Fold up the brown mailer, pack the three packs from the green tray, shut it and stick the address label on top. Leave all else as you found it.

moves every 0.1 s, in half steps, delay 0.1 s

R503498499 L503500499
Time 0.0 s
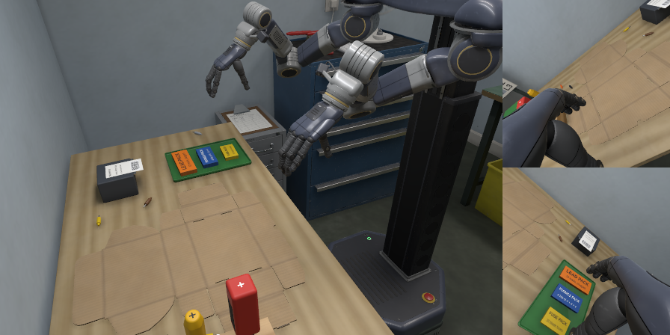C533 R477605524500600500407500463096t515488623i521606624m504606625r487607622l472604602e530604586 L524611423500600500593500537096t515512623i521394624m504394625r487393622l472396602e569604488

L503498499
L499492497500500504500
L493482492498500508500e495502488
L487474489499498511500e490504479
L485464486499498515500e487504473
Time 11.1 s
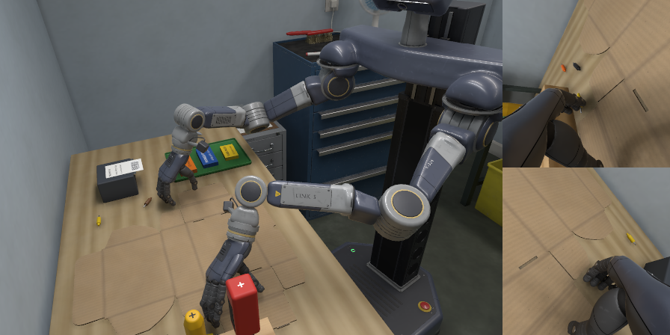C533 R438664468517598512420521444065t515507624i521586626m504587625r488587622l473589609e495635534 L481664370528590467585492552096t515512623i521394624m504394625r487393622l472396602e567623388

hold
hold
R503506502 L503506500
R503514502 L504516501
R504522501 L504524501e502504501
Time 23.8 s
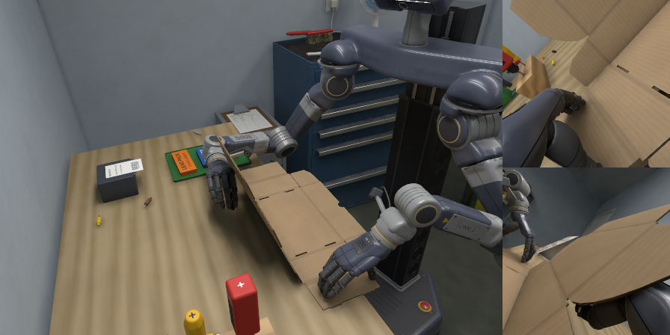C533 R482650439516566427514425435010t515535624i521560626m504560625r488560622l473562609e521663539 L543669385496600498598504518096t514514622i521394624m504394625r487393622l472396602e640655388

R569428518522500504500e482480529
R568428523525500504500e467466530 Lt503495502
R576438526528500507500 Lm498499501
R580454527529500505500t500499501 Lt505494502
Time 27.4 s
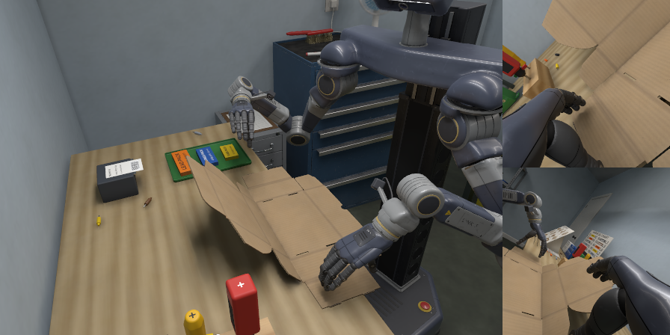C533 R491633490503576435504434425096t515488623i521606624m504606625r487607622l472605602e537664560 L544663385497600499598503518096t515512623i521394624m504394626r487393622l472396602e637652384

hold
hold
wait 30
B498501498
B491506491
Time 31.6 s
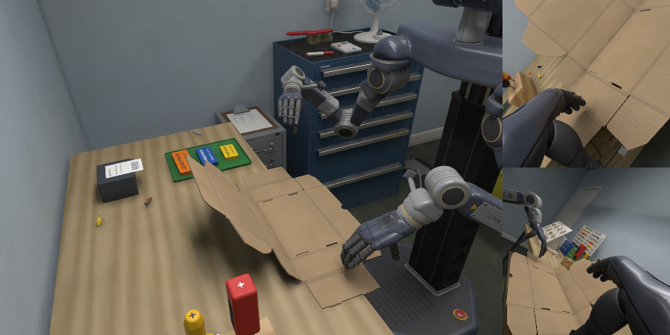C533 R532633511489576435487434426096t515488623i521606624m504606625r487607622l472605602e593664570 L561663397497600500600503496096t515512623i521394624m504394625r487393622l472396602e652652376

B483511483
hold
hold
hold
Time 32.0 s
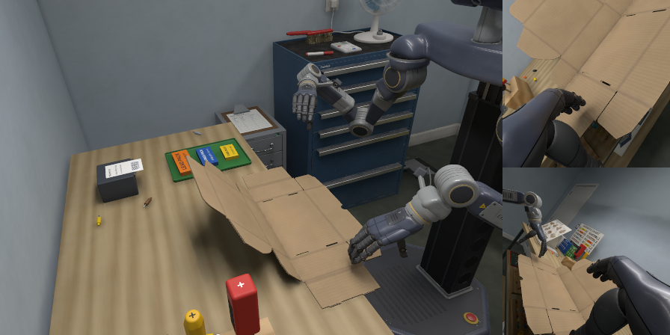C533 R538633514487576436485434426096t515488623i521606624m504606625r487607622l472605602e600664571 L563663399497600500600503493096t515512623i521394624m504394625r487393622l472396602e654652375

hold
hold
hold
hold
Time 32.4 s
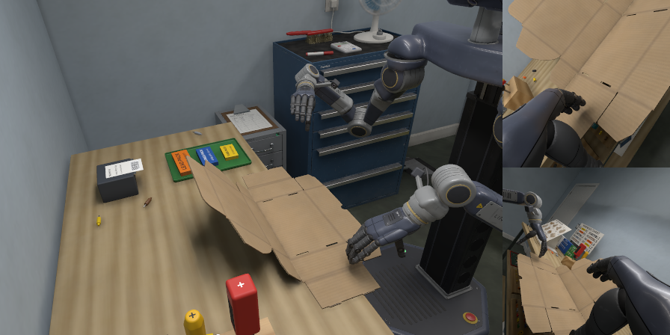C533 R538633514487576436485434426096t515488623i521606624m504606625r487607622l472605602e600664571 L563663399497600500600503493096t515512623i521394624m504394625r487393622l472396602e654652375

hold
hold
hold
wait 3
R490538507504496500500 L477494507500516500500
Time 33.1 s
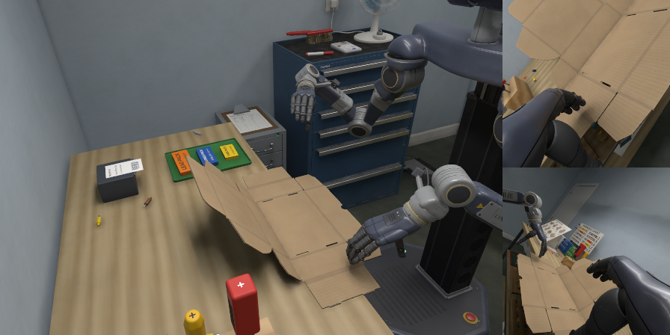C533 R538633514487576436485434426096t515488623i521606624m504606625r487607622l472605602e600664571 L563663399497600500600503493096t515512623i521394624m504394625r487393622l472396602e654652375

R479576513512492499500 L453490512500532500500
R475590513512490499500 L441490515498536499500
R477592514509490500500e501504492 L442492518498536499500
R481592513504490500500e503504493 L446492522500536500500
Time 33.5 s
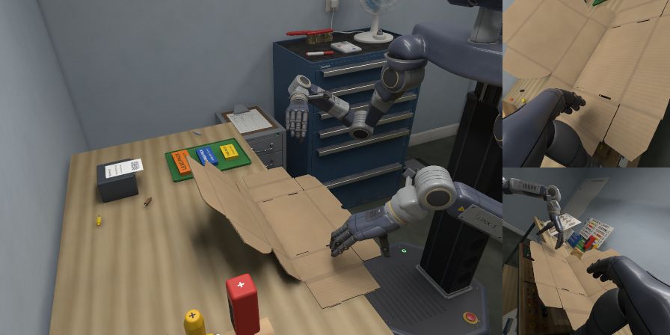C533 R532652516492580441490440421096t515488623i521606624m504606625r487607622l472605602e601666568 L551661402498600500595502468096t515512623i521394624m504394625r487393622l472396602e642646370

R486594511504490500500e502506490 L451492527500536500500
R495596507503490499500e505510485 L453494532500536500500
R503596503498492499500e509514480 L455496537500536500500
R515596496494492499500e517518472 L459498543500536500500
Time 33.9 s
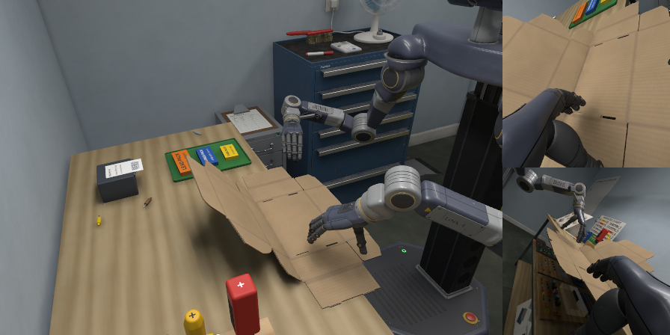C533 R531674518497580440495440420096t515488623i521606624m504606625r487607622l472605602e603668564 L540660409499600500582501443096t515512623i521394624m504394625r487393622l472396602e628639370

R526592485493492501500e521518468 L465500546500536500500
R536572459491492500500e524520460 L468500547499536502500
R540550434487492499500 L469502550499536502500
R541530417483492499500 L469506550500536500500
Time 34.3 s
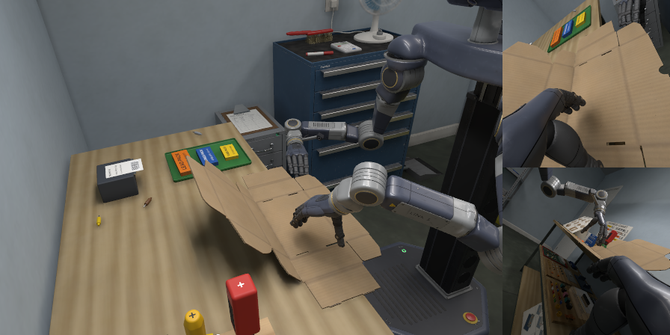C533 R538690509501575434500434425096t515488623i521606624m504606625r487607622l472605602e608673555 L532660420499600500562500422096t515512623i521394624m504394625r487393622l472396602e615635374

R539518410480492500500 L470512548501536498500
R538512408478494499500 L475524542500536500500
R538510409476494500500 L480536531500534500500
R538510409474494499500 L490542518500520500500
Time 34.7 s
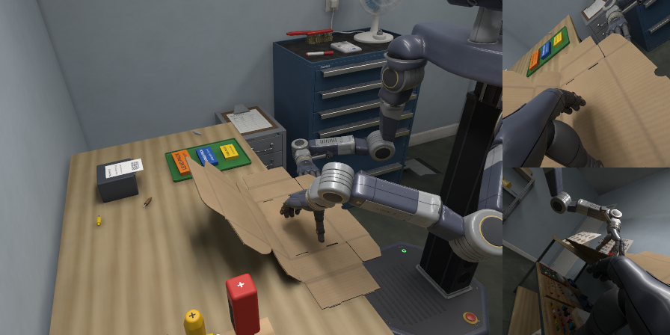C533 R547693489505563422504422437096t515488623i521606624m504606625r487607622l472605602e614676542 L526666429501600500539500408096t515512623i521394624m504394625r487393622l472396602e604633381

R535510415474494499500 L498542505e499512508
R523506447485496500500 L503528499
R507504484496500500500
hold
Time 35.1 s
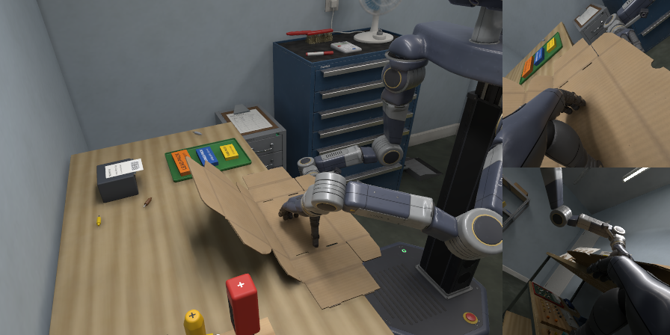C533 R552694476508553416505415447096t515488623i521606624m504606625r487607622l472605602e617677537 L525669429498600502536503407096t514512623i521394624m504393624r487393622l472396602e604635382

R497500501 Lm500501502
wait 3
Lm499501502
hold
hold
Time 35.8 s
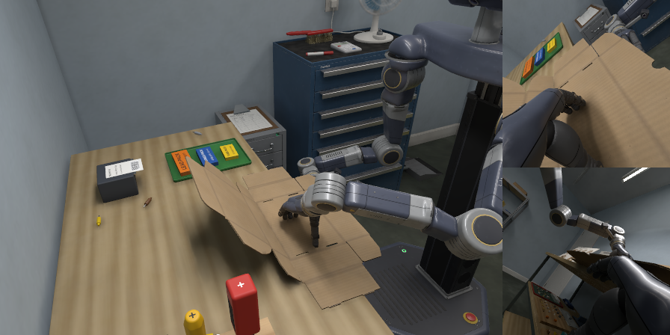C533 R552694476507553416505415447096t515488623i521606624m504606625r487607622l472605602e617677537 L525669430498600502536503407096t515513623i521394624m504394625r487393622l472396602e604635382

R500482500 Lm499501502
R500454500 Lt501499500
R499436502503502499500
R499432502506506501500 Lm499501502
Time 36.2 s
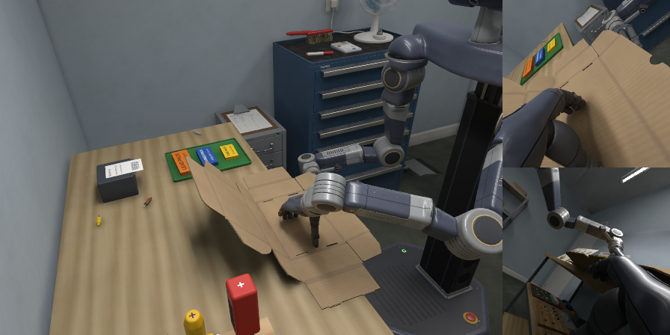C533 R552686476507554416504416446096t515488623i521606624m504604626r487606622l472605602e618677535 L525669430498600503536503407096t515513623i521394624m505394625r487393622l472396602e604635382

R492432499510510502500m500503499 L503524499493500495500t501498501
R483430495513512501500
R473432492520516500500r500503499l499505497 L505524498t500498501
R463440490524520500500e475496548 Lm501502502
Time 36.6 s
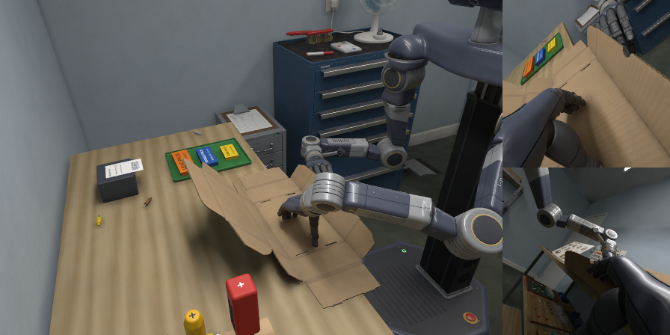C533 R548672476500563423499423437096t515488623i521606624m504607625r488607622l475600605e618677535 L525669430498600502536503407096t516512623i521394624m502393625r487393622l472396602e604635382

R454454486524522500500r500500499l496507496e462492562
R448468484525524498500r500499500l495506497 Lm502503503
R455482483523522497500 Lm503503502
R469496486517518496500l495506497 Lt499500499
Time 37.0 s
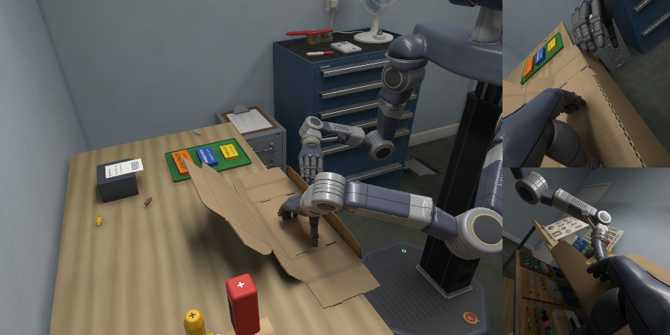C533 R538665473489577437487437424096t515488623i521606624m504607625r490605622l472605602e608675548 L525669429497600502537503407096t516511623i521394624m502392626r487393622l472396602e604635382

R478504490512516497500r497502500l499501499 Lt499501500m503504502
R482508492512516497500r497503500l501499501
R486506492515518496500r496503500
R494502493520520494500 Lm503504501
